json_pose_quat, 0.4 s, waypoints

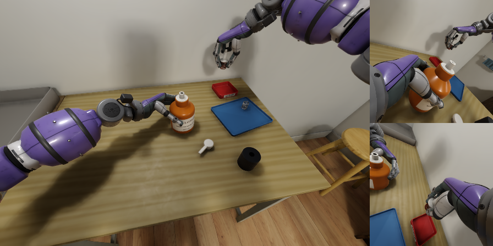R 653 -297 161, -1 1 -100, 68 73 0, 13, tips 13 31 124, 26 58 125, 5 60 125, -11 43 56. L 536 -104 68, -36 -84 -40, -92 40 -1, 79, tips 16 6 125, 22 -87 126, 5 -88 126, -12 -87 122. Base. Head -15 48. Camera 183 -20 411, 64 -17 -74, -26 -97 0
{"right": {"position": [0.653, -0.297, 0.161], "rotation": [0.007, -0.367, -0.930, -0.004], "gripper": 0.013, "thumb": [0.013, 0.031, 0.124], "index": [0.026, 0.058, 0.125], "middle": [0.005, 0.060, 0.125], "ring": [-0.011, 0.043, 0.056]}, "left": {"position": [0.536, -0.104, 0.068], "rotation": [0.455, 0.458, -0.702, 0.302], "gripper": 0.079, "thumb": [0.016, 0.006, 0.125], "index": [0.022, -0.087, 0.126], "middle": [0.005, -0.088, 0.126], "ring": [-0.012, -0.087, 0.122]}, "base": [0.000, 0.000, 0.000], "head": [-0.261, 0.841]}

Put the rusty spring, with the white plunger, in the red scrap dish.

{"right": {"position": [0.687, -0.347, 0.117], "rotation": [0.001, -0.416, -0.909, -0.003], "gripper": 0.000, "thumb": [0.018, 0.060, 0.112], "index": [0.021, 0.043, 0.119], "middle": [0.005, 0.045, 0.118]}, "left": {"position": [0.536, -0.104, 0.065], "rotation": [0.454, 0.460, -0.703, 0.299], "gripper": 0.063, "thumb": [0.015, -0.020, 0.128], "index": [0.020, -0.067, 0.125], "middle": [0.004, -0.078, 0.125], "ring": [-0.012, -0.083, 0.122]}}
